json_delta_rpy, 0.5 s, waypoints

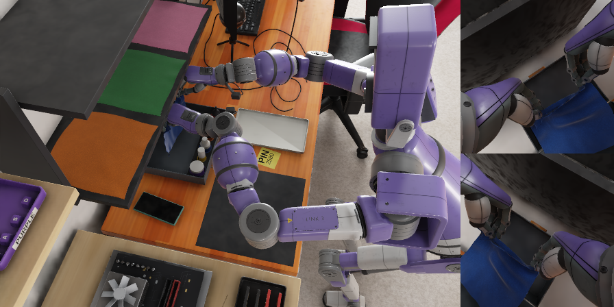R 731 -159 176, 60 14 -79, 78 14 61, 0, tips 16 53 119, 23 55 126, 3 54 125, -13 49 122. L 732 -32 177, 60 -11 -79, -78 11 -61, 0, tips 16 -48 122, 23 -57 125, 3 -54 124, -13 -51 122. Base. Camera 363 683 1128, 14 -56 -82, -97 -23 -1

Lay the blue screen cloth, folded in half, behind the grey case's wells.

{"right": {"position": {"x": -35.5, "y": 0.2, "z": -17.5}, "rotation": {"roll": -0.2, "pitch": 1.7, "yaw": 0.0}, "thumb": {"thumb_x": 3.7, "thumb_y": 21.9, "thumb_z": -13.9}, "index": {"index_x": -2.9, "index_y": -21.8, "index_z": -10.4}, "middle": {"middle_x": 1.7, "middle_y": -10.6, "middle_z": -5.7}, "ring": {"ring_x": 0.0, "ring_y": -0.1, "ring_z": 0.0}}, "left": {"position": {"x": -41.7, "y": 0.3, "z": -26.9}, "rotation": {"roll": 0.4, "pitch": 1.9, "yaw": -1.1}, "thumb": {"thumb_x": 4.4, "thumb_y": -27.1, "thumb_z": -16.6}, "index": {"index_x": -3.1, "index_y": 20.7, "index_z": -9.6}, "middle": {"middle_x": 1.5, "middle_y": 9.0, "middle_z": -4.3}, "ring": {"ring_x": 0.0, "ring_y": 0.1, "ring_z": 0.0}}, "base": {"forward": 0.0, "left": 0.1, "turn_left": 0.0}}
